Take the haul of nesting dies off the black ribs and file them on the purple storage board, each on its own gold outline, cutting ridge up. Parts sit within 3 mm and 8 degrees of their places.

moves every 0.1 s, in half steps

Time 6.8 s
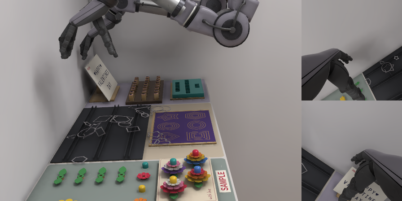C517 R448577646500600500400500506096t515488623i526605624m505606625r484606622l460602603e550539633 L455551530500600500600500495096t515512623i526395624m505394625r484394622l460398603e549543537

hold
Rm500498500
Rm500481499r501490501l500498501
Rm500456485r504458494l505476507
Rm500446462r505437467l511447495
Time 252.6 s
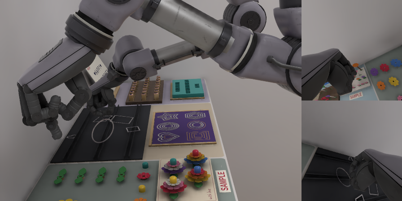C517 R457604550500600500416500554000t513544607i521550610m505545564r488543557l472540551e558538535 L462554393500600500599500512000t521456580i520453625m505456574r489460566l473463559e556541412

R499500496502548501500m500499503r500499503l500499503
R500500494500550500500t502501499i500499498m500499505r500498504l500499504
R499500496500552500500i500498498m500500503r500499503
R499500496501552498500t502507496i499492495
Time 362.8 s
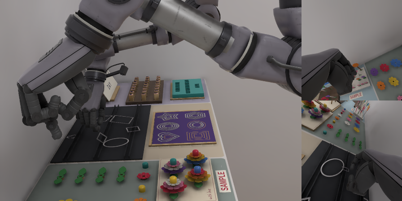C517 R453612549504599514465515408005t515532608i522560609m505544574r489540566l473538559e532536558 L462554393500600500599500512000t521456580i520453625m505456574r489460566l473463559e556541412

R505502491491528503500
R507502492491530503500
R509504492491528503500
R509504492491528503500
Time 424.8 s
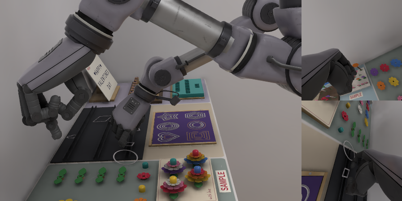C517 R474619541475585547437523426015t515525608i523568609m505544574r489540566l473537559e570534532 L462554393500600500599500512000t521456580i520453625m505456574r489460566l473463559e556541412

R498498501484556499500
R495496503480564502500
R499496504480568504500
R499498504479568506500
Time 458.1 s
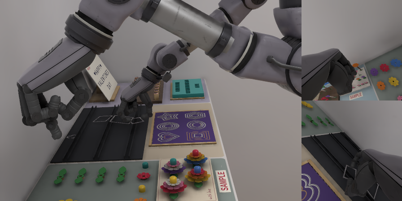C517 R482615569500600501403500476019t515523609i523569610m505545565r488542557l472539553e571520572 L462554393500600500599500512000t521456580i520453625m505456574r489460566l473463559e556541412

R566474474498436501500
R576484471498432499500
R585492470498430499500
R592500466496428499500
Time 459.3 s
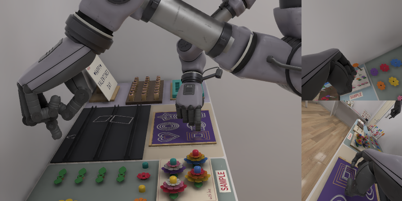C517 R526620553499600498480498402019t516523609i523569610m505545565r488542557l472539553e579509579 L462554393500600500599500512000t521456580i520453625m505456574r489460566l473463559e556541412

hold
hold
R499510502499500496500
R499520502499502491500
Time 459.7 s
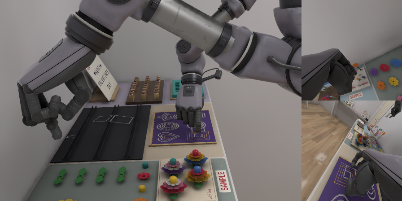C517 R526621553502600498480498402019t516523609i523569610m505545565r488542557l472539553e578510579 L462554393500600500599500512000t521456580i520453625m505456574r489460566l473463559e556541412

R498520499
R500516500499500498500
R500514500
R498510499t500505498i499495498
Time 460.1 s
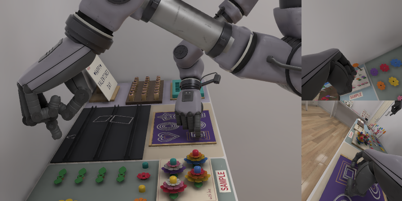C517 R526625553504600497479498402019t516523609i523569610m505545565r488542557l472539553e576514576 L462554393500600500599500512000t521456580i520453625m505456574r489460566l473463559e556541412

Rt500503499i500498499m500499502r500499502l500500501
R500500500t500499500i500502500m500499506r500499505l500499504
Rt500496500i500505500m500500506r500499505l500499505
Rt500495500m500500506r500499506l500499505
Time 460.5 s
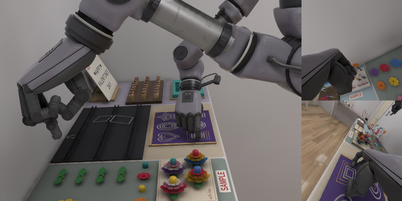C517 R526625553504600497479498402022t515521609i523572610m505544570r489541562l473538557e576514576 L462554393500600500599500512000t521456580i520453625m505456574r489460566l473463559e556541412

Rt500497500m500500505r500499505
Rl500499502
Rm500500501
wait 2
R499490502
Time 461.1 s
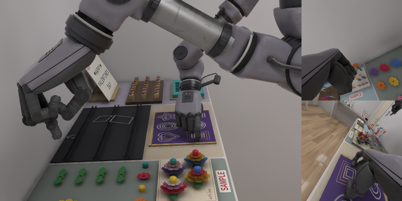C517 R526625553504600497479498402025t515519609i523574610m505544574r489540566l473537560e576514576 L462554393500600500599500512000t521456580i520453625m505456574r489460566l473463559e556541412

R495478503500502500500
R479470513501506502500
R458466523503508505500t500503500i500498500
R429468539503512505500t500506500i499495500
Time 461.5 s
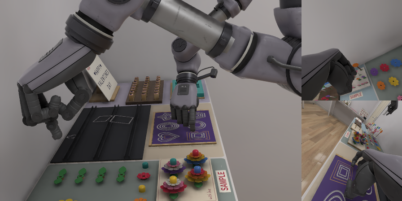C517 R521619556502600498475499403024t515519609i523573610m505544574r489540566l473537560e575509582 L462554393500600500599500512000t521456580i520453625m505456574r489460566l473463559e556541412

R407476551504516507500t500509500i499492500
R392484559504516507500t500510500i499490500
R392492559504516507500i499489500
R389496560506516508500t500505500i499495500
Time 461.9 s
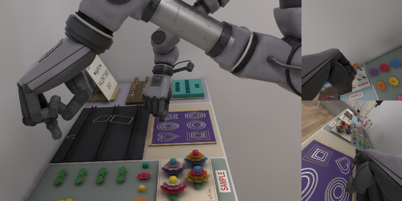C517 R498615568497600501464500407007t515530609i522562610m505544574r489540566l473537560e562509590 L462554393500600500599500512000t521456580i520453625m505456574r489460566l473463559e556541412

R389500560506514508500t500504500i499495500
R388504560504514507500i500499500
R389506560505514506500t500497498i499495498m500500499r500500499l500500499
R389508560505512506500t500498500i500499500m500499500r500500501l500501500
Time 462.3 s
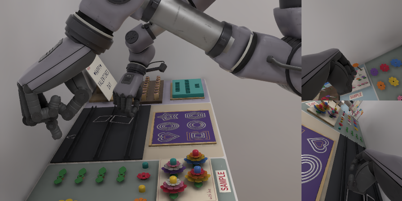C517 R473616582492600505454501411002t515533608i522557609m505544574r489540566l473537559e546516588 L462554393500600500599500512000t521456580i520453625m505456574r489460566l473463559e556541413

R392512559505510506500t500502500m500500501r500500501
R407514551505508504500t500502500i500499500m500500501r500501500
R420514542506508502500t501505498i500496498m500500497r500500497l500500498
R445510529504506501500t500503500i500501500m500500499r500500499l500499500
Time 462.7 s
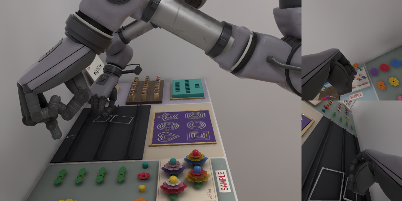C517 R452618593490599508448502415000t516534608i522555609m505543574r489541565l473538559e525522582 L462554393500600500599500512000t521456580i520453625m505456574r489460566l473463559e556541413

R468508517i500502501m500500501r500499501
R486506510t500500501
R495502503502500501500m500500501r500500501
hold
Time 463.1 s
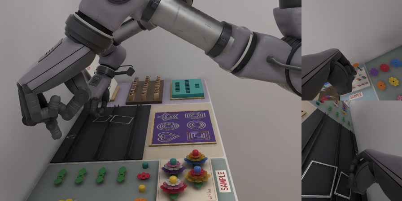C517 R447619596490599509447502415000t516536608i522557610m505543575r489540566l473537559e517522580 L462554393500600500599500512000t521456580i520453625m505456574r489460566l473463559e556541412

hold
hold
R498508501
R497514503
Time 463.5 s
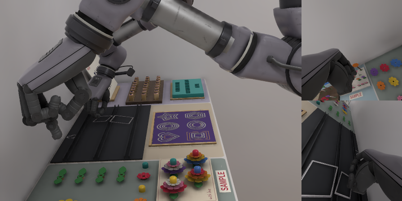C517 R448620596490599509447502415000t516536608i522557610m505543575r489540566l473537559e516522579 L462554393500600500599500512000t521456580i520453625m505456574r489460566l473463559e556541412

R496516501
R500516500
R500512500
R502510501
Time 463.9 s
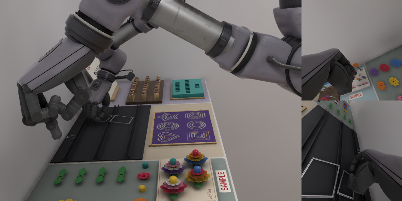C517 R447623596490599509447502415000t516536608i522557610m505543575r489540566l473537559e511522577 L462554393500600500599500512000t521456580i520453625m505456574r489460566l473463559e556541412

R502508501
R501506498
hold
R500502500
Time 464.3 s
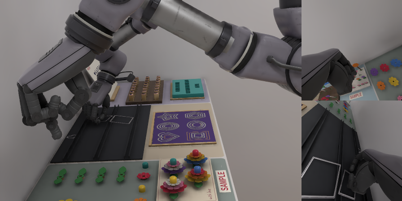C517 R447625596490599509447502415000t516536608i522557610m505543575r489540566l473537559e509522576 L462554393500600500599500512000t521456580i520453625m505456574r489460566l473463559e556541412

Rt500502500i500498500
Rt500505500i500495500
Ri500495500
Rt500504500i500495500
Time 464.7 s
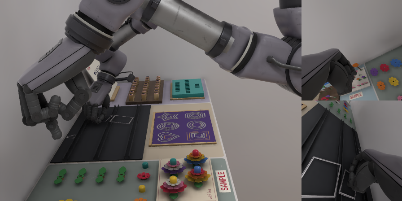C517 R447625596490599509447502415000t516540608i521553610m505543575r489540566l473537559e508522576 L462554393500600500599500512000t521456580i520453625m505456574r489460566l473463559e556541412

Rt500500499i500499499
Rt501503498i500496497m500500498r500500498l500501499
Rt501504497m500500497r500500497l500500497
Rm500500497r500500497
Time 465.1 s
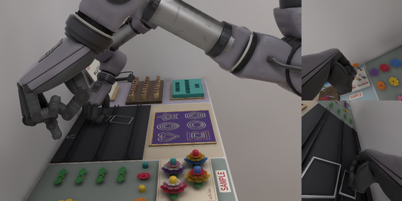C517 R447625596490599509447502415000t516540608i521552610m505543573r489540565l473538558e509522576 L462554393500600500599500512000t521456580i520453625m505456574r489460566l473463559e556541412

Rm500500497r500500497l500500498
Rm500500497r500500497l500500498
R500496500m500500497r500500497l500500498
R499492502
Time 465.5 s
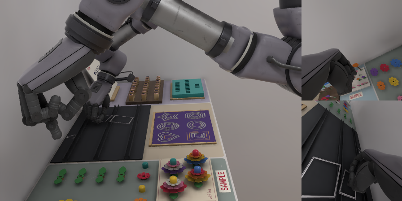C517 R447624596490599509447502415000t516540608i521552610m505543569r489540561l473537555e509522576 L462554393500600500599500512000t521456580i520453625m505456574r489460566l473463559e556541412

R501486502m500500497r500501498l500501498
R500478500
R509466497
R521456487499496502500m500501498r500501498l500501499
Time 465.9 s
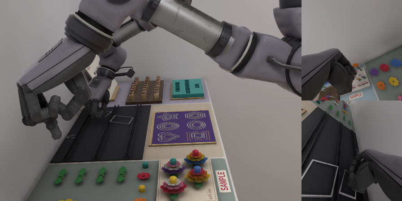C517 R448619596490599509447502415000t516540608i521552610m505543566r488541559l473538553e518522580 L462554393500600500599500512000t521456580i520453625m505456574r489460566l473463559e556541412

R551456470499490504500
R577458453498488506500
R598468440498486506500
R604478434498484508500
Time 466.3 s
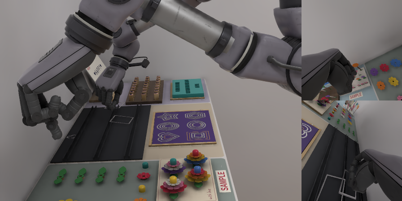C517 R463610587486599508454501411000t516540608i521552610m505544564r488542557l472539553e542514590 L462554393500600500599500512000t521456580i520453625m505456574r489460566l473463559e556541412

R607488432498484508500
R603494436498486506500
R608500433496488505500
R606504434496488505500
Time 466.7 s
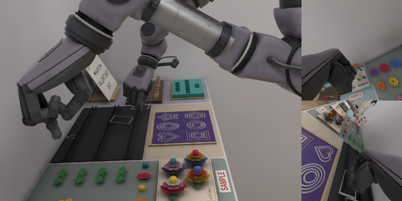C517 R487609571480598505464498407000t516540608i521552610m505544564r488542557l472539553e560504594 L462554393500600500599500512000t521456580i520453625m505456574r489460566l473463559e556541412

R603510436497488503500
R603514436499488504500
R601520437499490504500
R600524439497490503500
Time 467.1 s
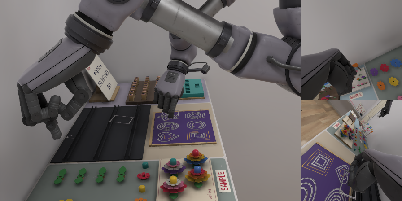C517 R509612557477597503472496404000t516540608i521552610m505544564r488542557l472539553e576503587 L462554393500600500599500512000t521456580i520453625m505456574r489460566l473463559e556541412

R583524448498492501500
R567524460499494502500
R549520471
R531514482498498499500
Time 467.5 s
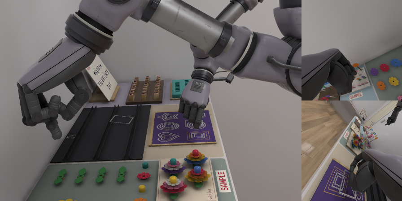C517 R525617547475597501476495403000t516540608i521552610m505544564r488542557l472539553e586504577 L462554392500600500599500512000t521456580i520453625m505456574r489460566l473463559e556541412

R513508491
hold
hold
hold
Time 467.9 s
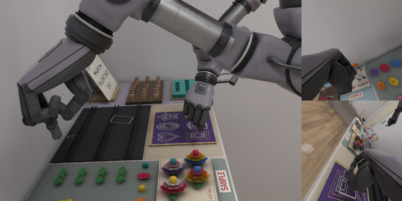C517 R526618546475597500477494403000t516540608i521552610m505544564r488542557l472539553e587505576 L462554393500600500599500512000t521456580i520453625m505456574r489460566l473463559e556541412

R498512501499498498500
R498524499500496494500
R498526499499498496500
R500522500
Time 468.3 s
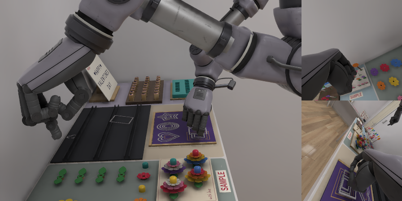C517 R526622546477597499478494403000t516540608i521552610m505544564r488542557l472539553e585509574 L462554393500600500599500512000t521456580i520453625m505456574r489460566l473463559e556541412

R501516502
R500512500t501503498i500497498
Rt500501499i500499499
Rt500499500i500501500
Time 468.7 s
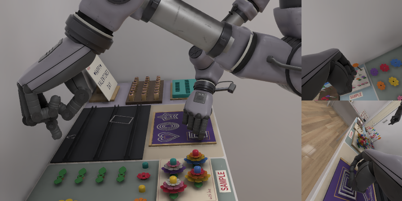C517 R526624546477597499478494403000t516539608i521552609m505544564r488542557l472539553e584511572 L462554393500600500599500512000t521456580i520453625m505456574r489460566l473463559e556541412

R500500500
Rt500498500i500503500m500500502r500500501l500500501
Rt500494500i501506500m500499505r500499505l500499504
Rt500493500i501507500m500499507r500498506l500499505
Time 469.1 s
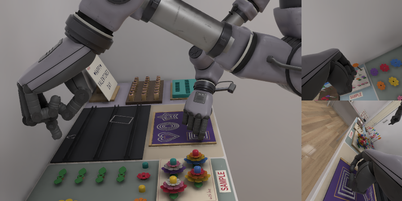C517 R526624546478597499478494403000t516535608i522557609m505544568r488541560l473538555e584511572 L462554393500600500599500512000t521456580i520453625m505456574r489460566l473463559e556541412

Rt500496500m500500506r500499506l500499504
Rm500500504l500499503
Rr500500503
Rm500500502
Rm500500501
hold
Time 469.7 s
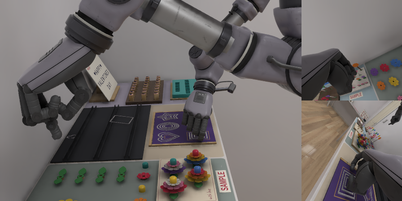C517 R526624546478597499478494403004t516533608i522560610m505544574r489540566l473537559e584511572 L462554393500600500599500512000t521456580i520453625m505456574r489460566l473463559e556541412

hold
R499490502
R495476503
R481466515499502502500
